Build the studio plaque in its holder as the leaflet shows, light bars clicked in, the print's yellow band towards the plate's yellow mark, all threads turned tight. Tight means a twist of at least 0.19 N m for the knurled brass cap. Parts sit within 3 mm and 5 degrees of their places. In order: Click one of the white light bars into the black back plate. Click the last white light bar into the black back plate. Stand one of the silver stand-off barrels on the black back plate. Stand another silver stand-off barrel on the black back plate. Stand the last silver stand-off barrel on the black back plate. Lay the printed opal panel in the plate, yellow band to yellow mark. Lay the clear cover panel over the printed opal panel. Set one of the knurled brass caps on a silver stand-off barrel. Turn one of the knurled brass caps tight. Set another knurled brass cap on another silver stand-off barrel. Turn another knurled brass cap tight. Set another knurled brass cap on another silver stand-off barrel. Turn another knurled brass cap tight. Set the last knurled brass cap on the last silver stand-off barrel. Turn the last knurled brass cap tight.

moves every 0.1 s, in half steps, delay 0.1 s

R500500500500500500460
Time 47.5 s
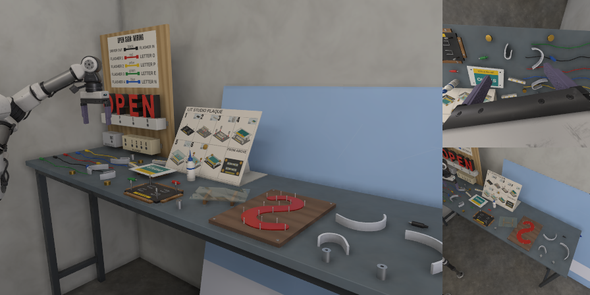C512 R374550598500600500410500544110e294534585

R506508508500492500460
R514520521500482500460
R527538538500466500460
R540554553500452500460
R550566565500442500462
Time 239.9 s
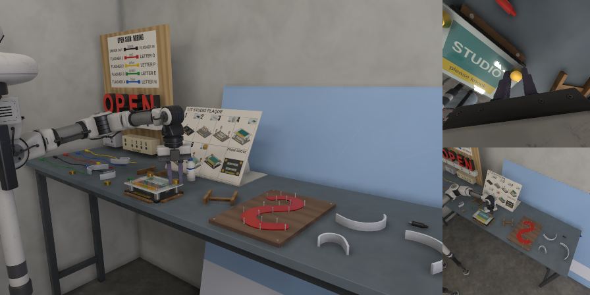C512 R458595536501600502600499509024e383549587

R500498500499588502500
R500498500501578503500e500504500
R498498499502576501500
R498498499500576500500e500498500
R500498500499572502500
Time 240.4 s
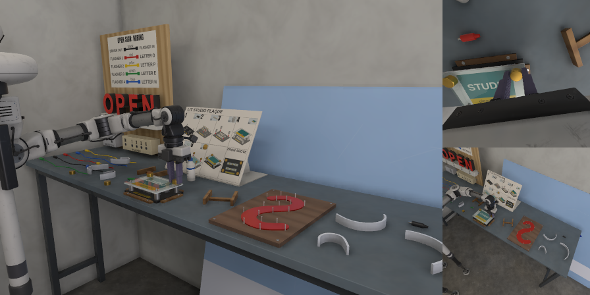C512 R458595536500600502577501436024e384551587

R499500502499548502500
hold
hold
hold
R497500501502514501500
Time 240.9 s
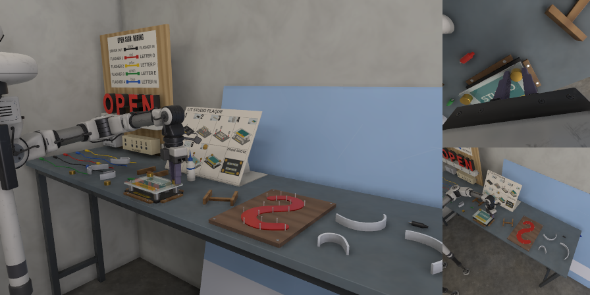C512 R458595536500600501551501414024e384551587

R497500501502528501500
R497500501500536500500
R497500501500534500500
R499500504500522500500e497494501
hold
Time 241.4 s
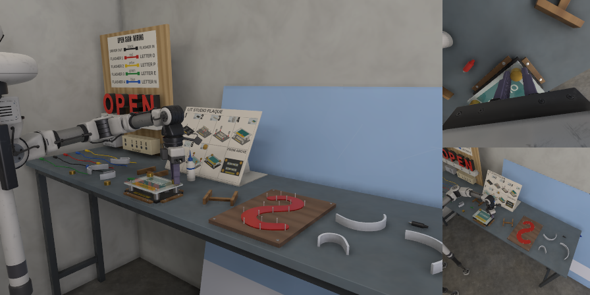C512 R458595536501600501533501405024e384552587

hold
R497500501
hold
R497500501501508503500
R497500501501520503500
R499500502502530501500
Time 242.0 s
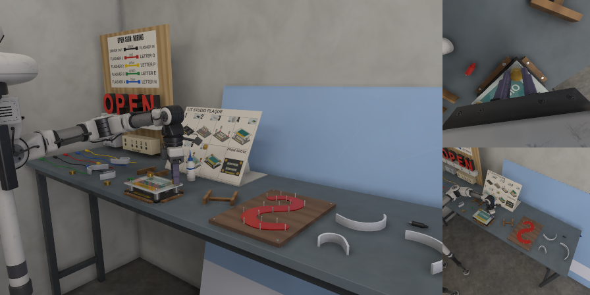C512 R458595536501600501527501404024e384551587

R499500502500536500500
R499500502500530500500
hold
hold
hold
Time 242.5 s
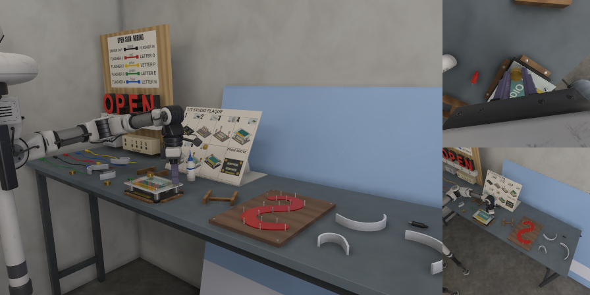C512 R458595536501600501506501400024e384552587

R497500501502502501511
hold
hold
hold
R499500502
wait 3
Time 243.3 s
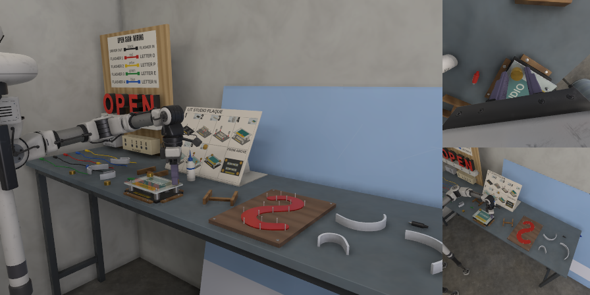C512 R458595536501600502505502400035e384552587

R497478501500498500500e498482499
R492456504500492500509e491460501
R473442512500472500500e473448512
R448448523498448499500e448434525
R424468534498424499500e422442540
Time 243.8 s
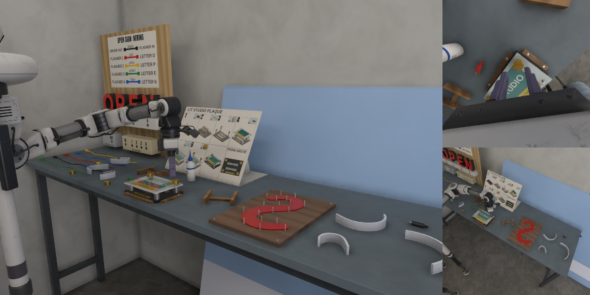C512 R454586538501600502517502402035e382546588

R409488542498408499500e407460546
R402500544500400500500e401478546
R402502544500398500500e397480540
R402500544497398501500e393478532
R401502546498400499500e386478526
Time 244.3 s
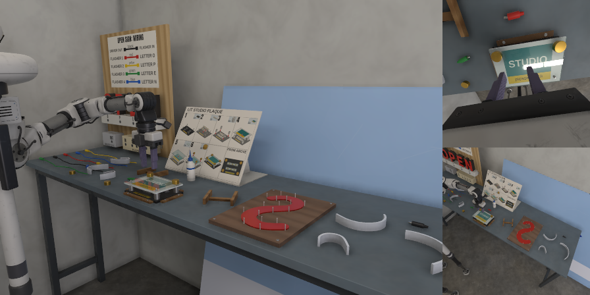C512 R432584548501600502584500445044e359536598

R401502546500400500500e388492522
R401500546500398500500e386494515
R401500546497398501500e380488505
R402500544498400499500e374478493
R407502541500404500500e379478484
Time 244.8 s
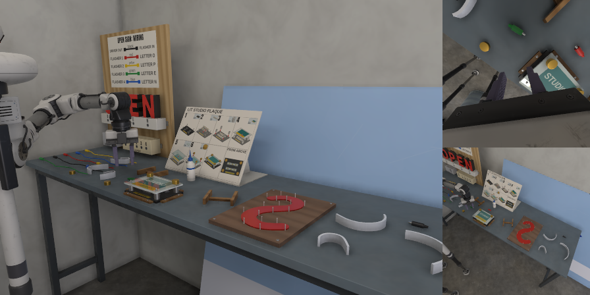C512 R407584560501600501595499530044e329532603

R416506540500412500500e390482477
R433518533499430502500
R448536523499448502500
R470550513499470502500
R487558506500484500500
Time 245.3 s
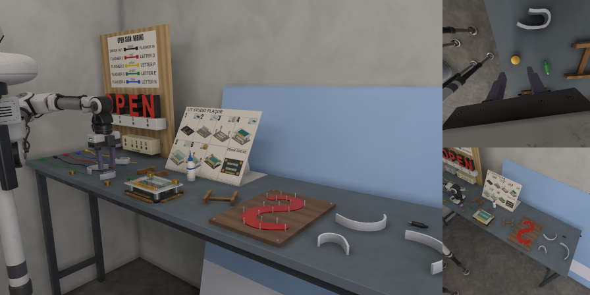C512 R389589568501600501559499581044e304529599

R496556501e498518506
R498546499e503514505
R500526500e501508504
R500510500e499504502
hold
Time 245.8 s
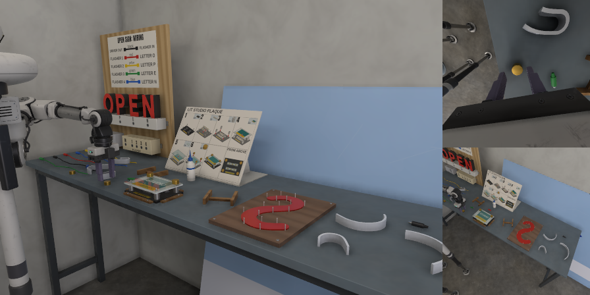C512 R388599569501600501556499583044e302534600

hold
hold
R501510504
R502520507
R503524505
R501520503
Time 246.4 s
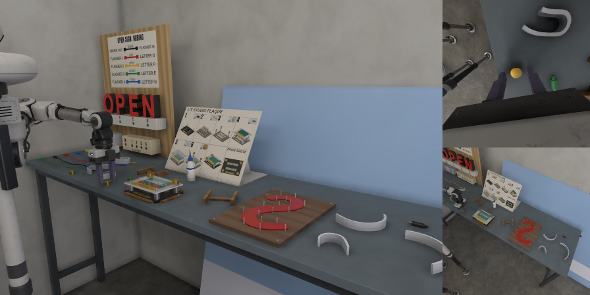C512 R388602570500600501556499583044e302535600

R500514500
hold
hold
R500500500500500500460
R500500500500500500460
R500500500500500500460
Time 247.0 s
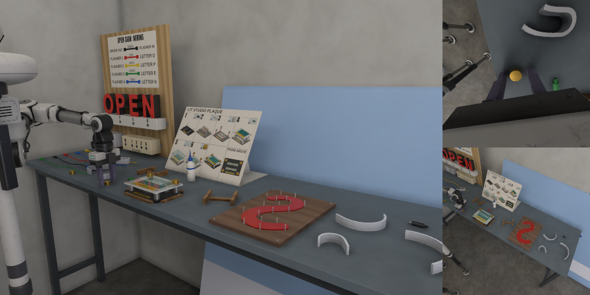C512 R388604570500600501556499583044e303536600

R500500500500500500460
hold
hold
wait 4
R500478500
R500454500e494476492
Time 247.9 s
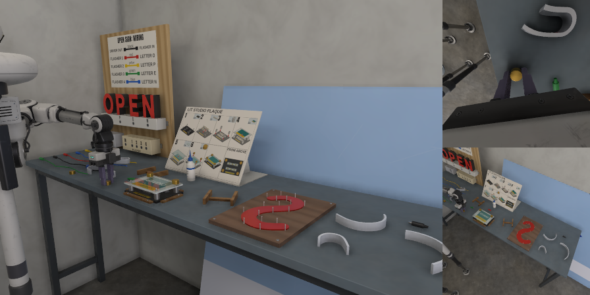C512 R388604570500600501556499583024e303536600

R503426499500498500500e494464487
R506416494500492500500e502458486
R523422480500472500500e528470499
R541442463500446500500e560480509
R559470448498424499500e589498518
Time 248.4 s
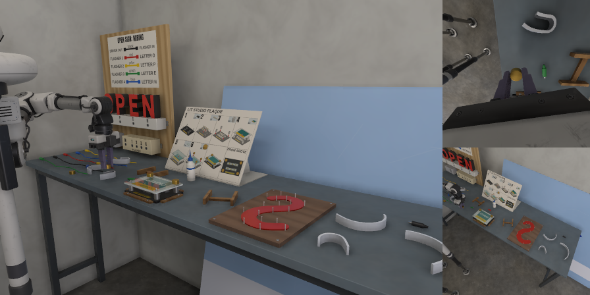C512 R391586567501600501544498590024e304529598

R570488439498410499500e610508519
R576498434500402500500e618502513
R579500433501400498500e618494500
R579500433501400498500e613498495
R577500432499400497500e609500487
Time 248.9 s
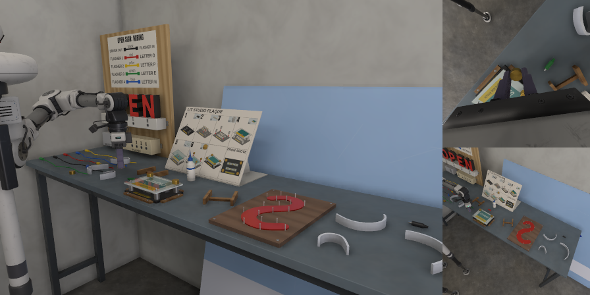C512 R409584551500600502466499594024e330528601

R577500432499400497500e609506481
R576498434499400497500e607512476
R576498434499400497500e603508468
R576498434501400498500e600506463
R574500436501404498500e593506459
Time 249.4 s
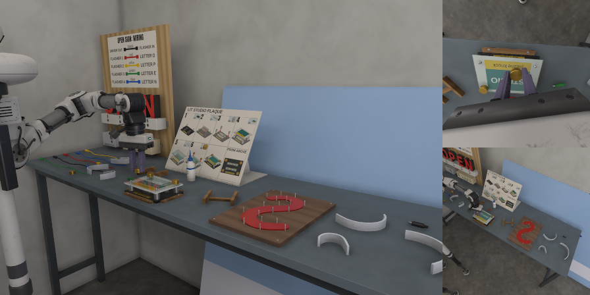C512 R428583534500600501406500534024e358529596

R570502439499410497500
R558512450499424497500
R544520462501442498500
R524532478501466498500
R511538491501484498500
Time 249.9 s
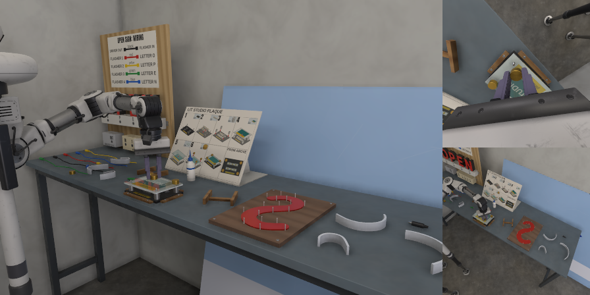C512 R443586521500600501405501470024e377528585

R503528499
hold
hold
hold
R500506500497500501500
R500512500
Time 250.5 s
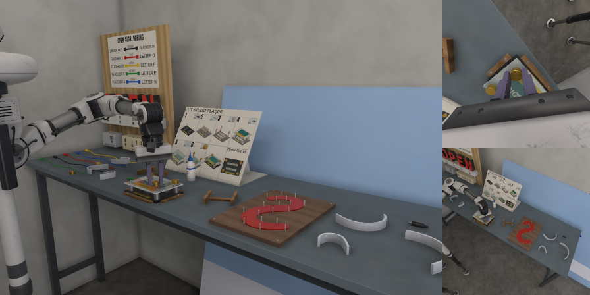C512 R444591520501600501406501466024e379530585

R501514503
R502510501
R500508500
R500506500500508500500
R498504499500548500500e501510503
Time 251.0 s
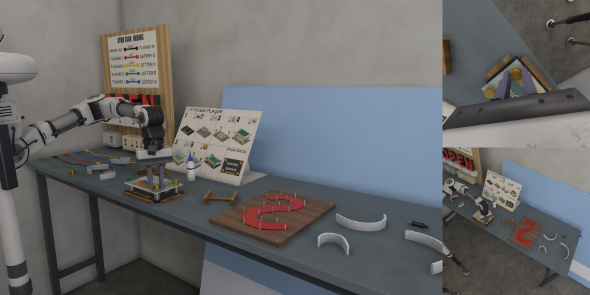C512 R444594520500600501406501466024e380532585

R500504500500592500500
R498504499500620500500e504526506
R498504499500626500500
R498504499501626503500e507530504
R498504499501626503500e508528502
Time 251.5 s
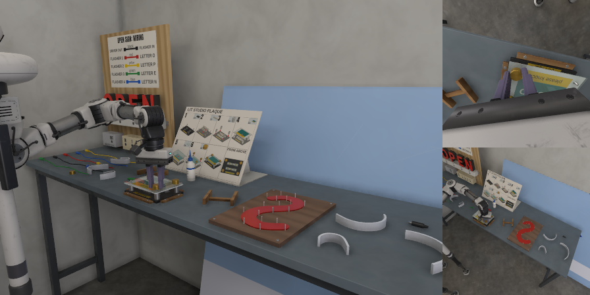C512 R444594520501600500408500539024e380537586

R498504499499626502500
R498504499499626502500e503526505
R497504501501626503500
R497504501502626501500e503524503
R497504501502626501500e504520501
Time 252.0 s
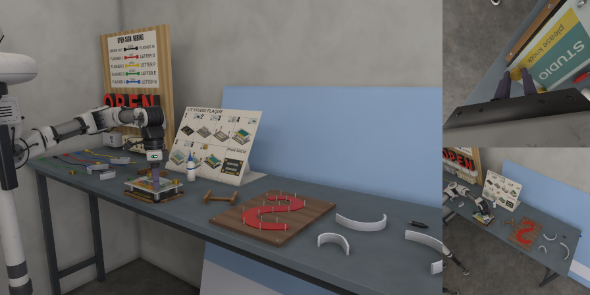C512 R444594520501600500480500598024e382543587

R497504501502626501500
R497504501501626503500e504516499
R497504501501626503500
R497504501502626501500e504518499
R499504502502626501500
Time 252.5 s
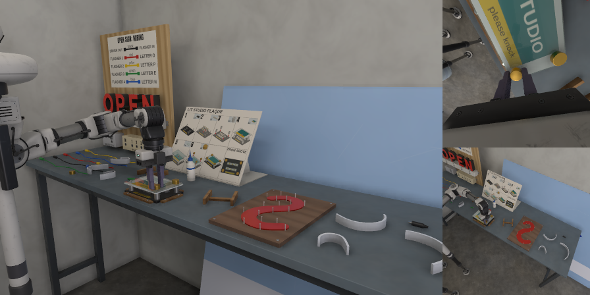C512 R444594520500600500584500554024e383548587

R499504502502626501500e505514497
R499504502502626501500e497494501
R499504502500626500500e496482501
R499504502500626500500e495490503
R499504502502626501500
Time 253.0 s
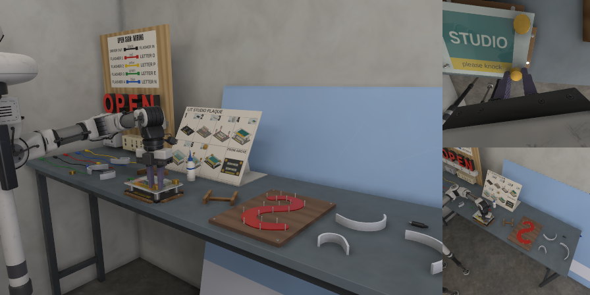C512 R444594520501600500587500451024e383549587

R499504502502626501500e502514501
R499504502501626503500
R499504502501626503500e501492498
R499504502500626500500e496482501
R499504502500614500510
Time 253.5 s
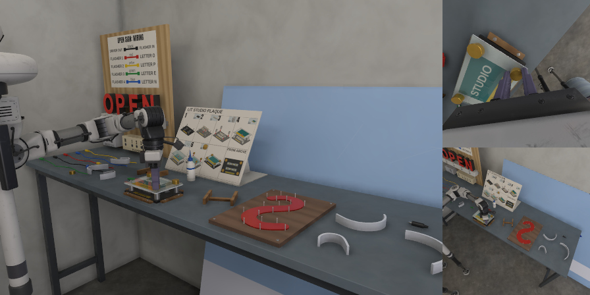C512 R444594520500600500496500400024e383551587

R499504502502554501500e500498500
R499504502502484501500
R499504502500424500500e498488499
R500502500500390500500
R500500500500376500500e496478499
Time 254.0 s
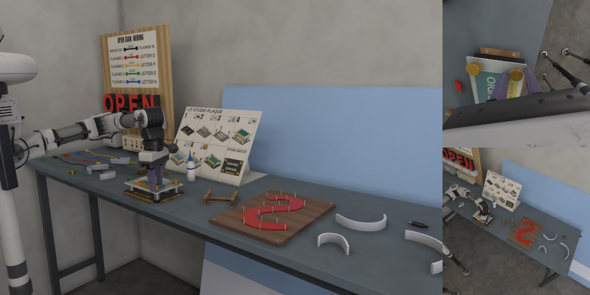C512 R444594521500600501464501407034e383549587

R501500498500372500500
R500498500500372500500e494474500
R498500499500372500500
R500500500501372498500e494472498
R500500500501372498500
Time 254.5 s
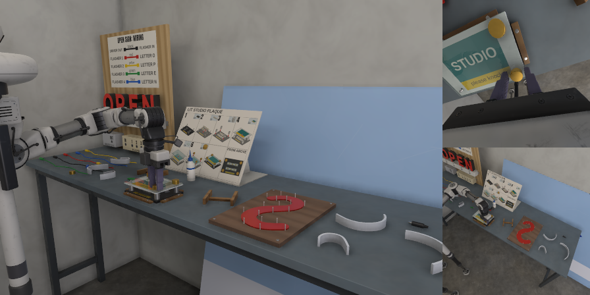C512 R444594521500600500565500424034e382543587

R500498500500372500500e495470496
R500500500500372500500
R500500500500370500500e493468496
R500502500500370500500
R500500500500372500500e492466493
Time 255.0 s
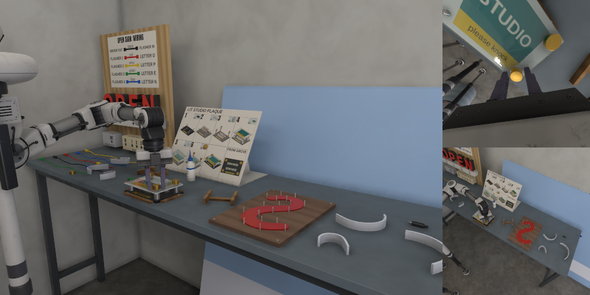C512 R444594520500600501593500537034e381536586

R500500500501372498500
R500500500501372498500e496488499
R500500500500372500500
R500500500498372499500
R500500500500372500500e501508503
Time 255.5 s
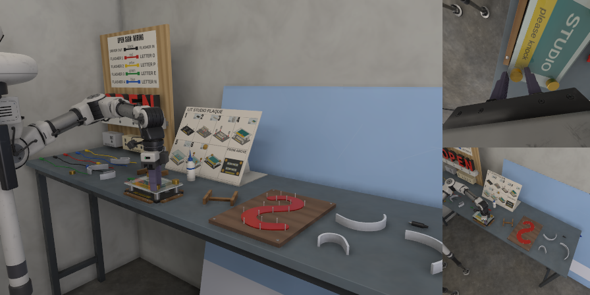C512 R444594521500600501507499600034e380531585

R500500500500372500500
R500500500500372500500
R500498500501372498500e500500500
R500500500501372498500
R500502500500372500500
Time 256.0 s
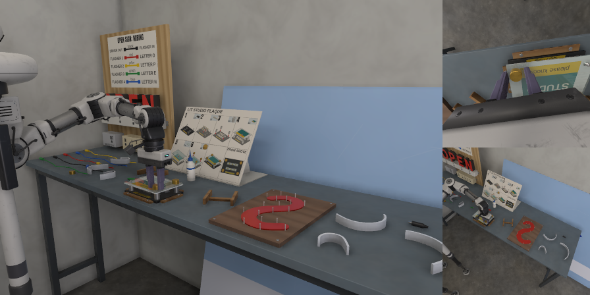C512 R444594520500600501413500550034e379531585

R500500500500378500481e492468491
R500500500500410500500
R500500500499446497500
R500500500498476499500
R500500500500492500500
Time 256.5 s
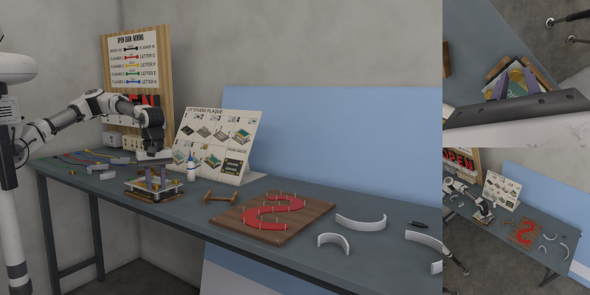C512 R444594520500600501406500466034e379527584

hold
hold
hold
hold
R500500500500550500500e503512503
R500500500500598500500
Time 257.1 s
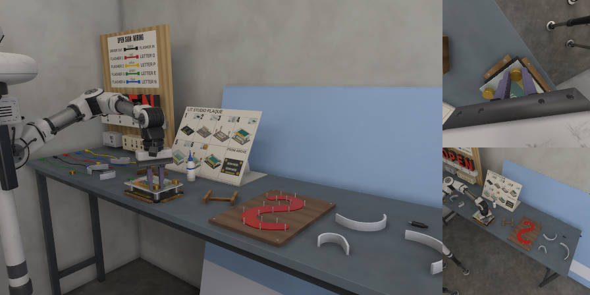C512 R444595520500600501407500464024e378527584

R500500500500624500500e508534509
R500500500499624502500
R500500500500624500500e506530506
R500500500500624500500
R498500499502624501500e507528504
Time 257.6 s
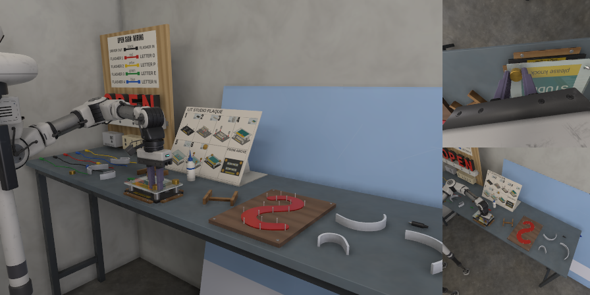C512 R444595520501600500417500555024e380534586

R498500499502626501500e505524504
R497500501501626503500
R497500501501624503500e506524502
R497500501501624503500
R499500502502626501500e506520500
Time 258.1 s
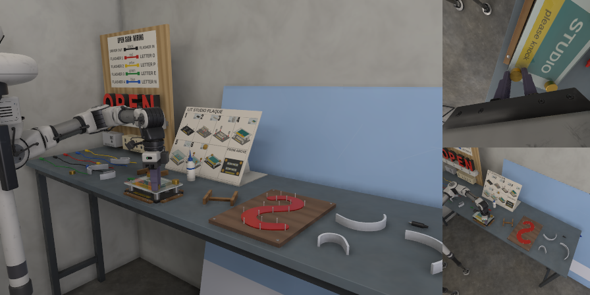C512 R444595520500600500511500599024e381542587

R499500502502626501500
R499500502500624500500e501516503
R499500502502624501500
R499500502502624501500e504516499
R497500501502626501500
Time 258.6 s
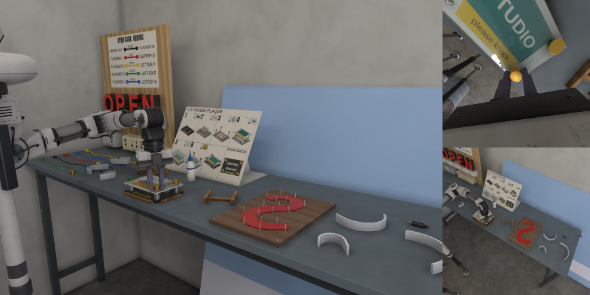C512 R444595520500600501597500526024e382547587

R499500502500626500500e502514501
R499500502499624502500
R499500502500624500500e503510499
R499500502500624500500e500504500
R499500502502624501500e496480501
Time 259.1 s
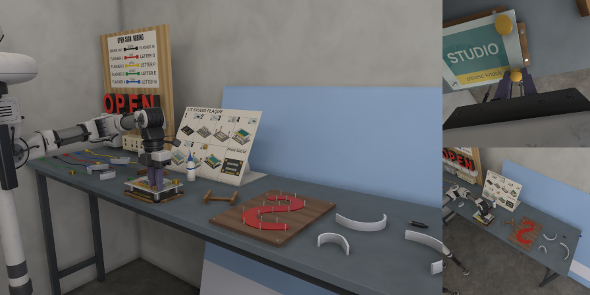C512 R444595520501600500568500426024e383551587

R499500502502624501500e498484499
R499500502502626501500e500498500
R499500502501626503500
R500500500502614501510e505512497
R500500500502554501500
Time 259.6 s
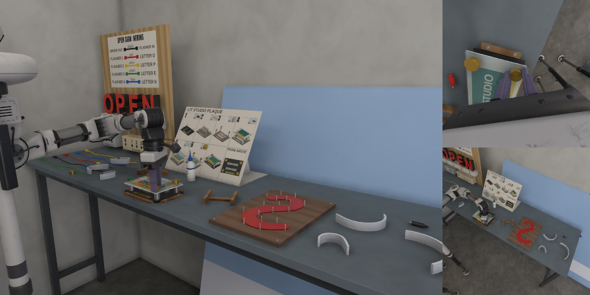C512 R444595520500600500466500406024e383551587

R500500500500484500500
R500500500500422500500e498486499
R500500500500390500500
R500498500500374500500e496480501
R500498500500372500500
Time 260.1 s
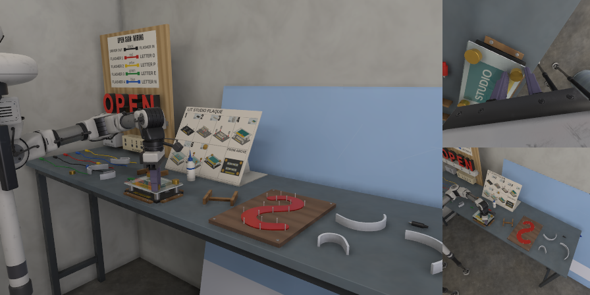C512 R444595520500600500506500400034e383550587

R499500502500372500500e496476499
R500500500500372500500
R500500500501372498500
R499500497501372498500e496478499
R500500500500372500500
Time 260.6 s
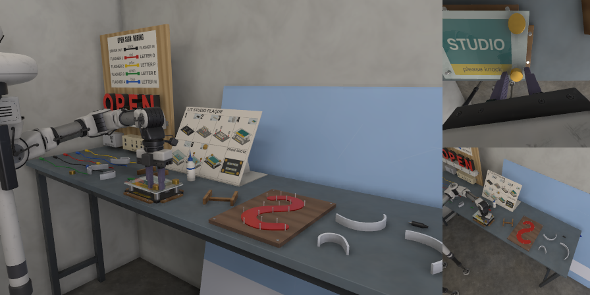C512 R444595521501600501592500462034e382546587

R500500500500372500500e497472495
R500500500500370500500
R500500500500370500500e492470498
R500500500500372500500
R500500500500372500500e493468496
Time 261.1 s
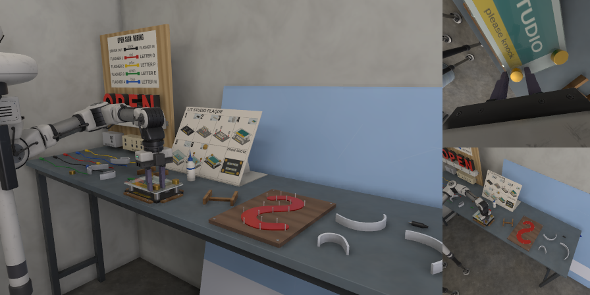C512 R444595520500600501574499567034e381539587

R500500500500372500500
R500500500501372498500e492466493
R500500500501372498500
R500500500500372500500e498496499
R500498500498372499500
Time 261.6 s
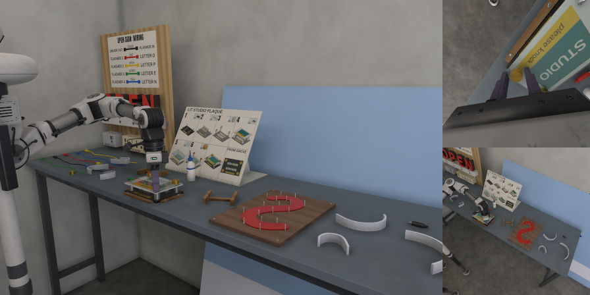C512 R444595520501600501483499599034e379531585

R500500500498372499500
R500500500500372500500e499502502
R500500500500372500500
R500500500500372500500
R499500502501378498481
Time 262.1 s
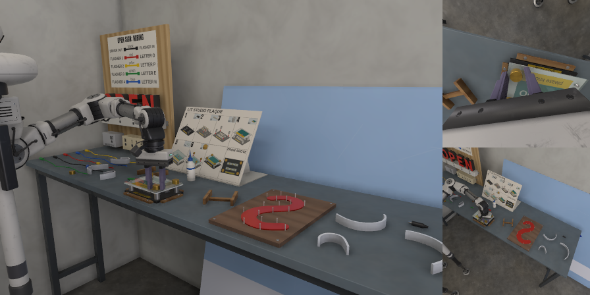C512 R444595520500600500401500517034e380531585

R500500500501410498500e494472492
R500500500500446500500
R500500500500476500500
R500500500
hold
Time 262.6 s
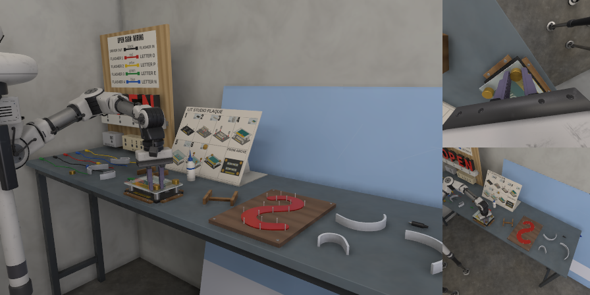C512 R444595520500600501408501461024e378526584

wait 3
R500500500500550500500
R500500500499598502500e505528510
R500500500499624502500
R500500500499624502500e506530508
R500500500499624502500
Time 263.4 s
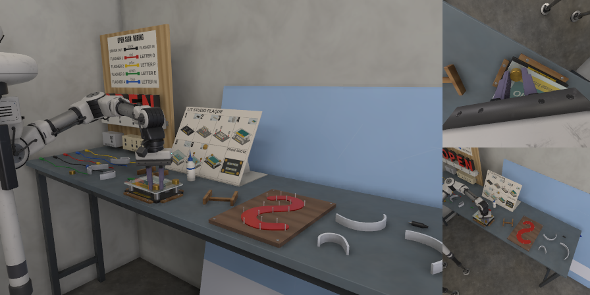C512 R444595520501600501401500513024e379531585

R500500500499626502500e506530506
R498500499500626500500
R498500499502626501500e505524504
R497500501502624501500
R497500501501624503500e506524502
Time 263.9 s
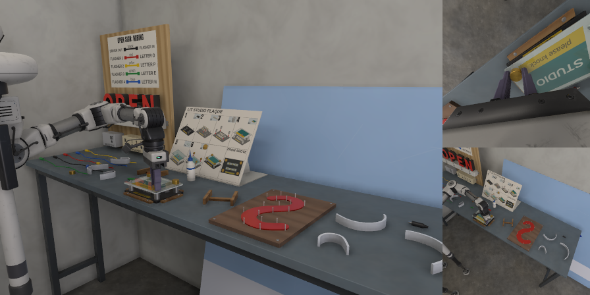C512 R444595520501600500466500594024e381539587

R499500502501626503500
R499500502502626501500e506520500
R499500502500626500500
R499500502500626500500e504516499
R497500501502626501500
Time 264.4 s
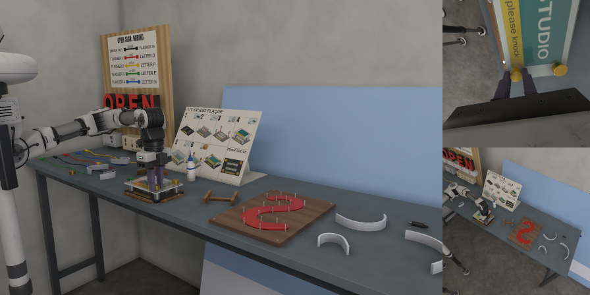C512 R444595520500600500568500573024e382545587

R497500501502624501500e502512501
R499500502502624501500
R499500502500626500500e502516501
R499500502500626500500
R499500502502626501500e502514501
